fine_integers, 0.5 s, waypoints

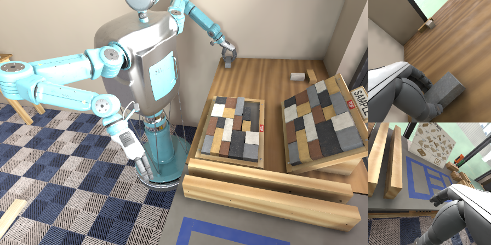R 380 -474 164, 0 -1 -100, 91 -42 0, 96, tips 15 -12 123, 21 106 124, 4 106 125. L 258 580 23, 0 0 -100, -95 -31 0, 31, tips 15 -23 124, 20 -69 125, 4 -69 126. Base. Camera 763 -730 715, -44 60 -67, 85 51 -10
38025,-47430,16391,26452,16852,-31,9600,1502,-1201,12308,2122,10563,12425,404,10632,12533,25805,58027,2323,25405,-18459,-50,3051,1533,-2321,12426,2036,-6858,12516,423,-6887,12575,0,0,0

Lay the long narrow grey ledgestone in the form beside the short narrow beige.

38018,-47462,16375,26456,16853,-24,9600,1500,-1198,12309,2123,10560,12426,403,10630,12534,29008,51826,8524,25343,-17908,-285,1551,1736,-5046,11574,2012,-5027,11943,407,-5863,12175,14,7,-1
